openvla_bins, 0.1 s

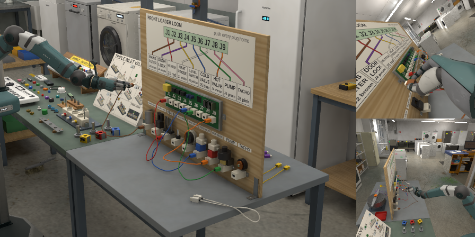R -231 -156 2507, 90 3 44, 40 36 -84, 5, tips 16 32 124, 16 60 125, 6 45 62. Base. Camera 995, -1 -94 -33

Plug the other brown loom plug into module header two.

128 128 128 128 128 127 0 128 126 129 128 130 129 128 128 128 128 128 128
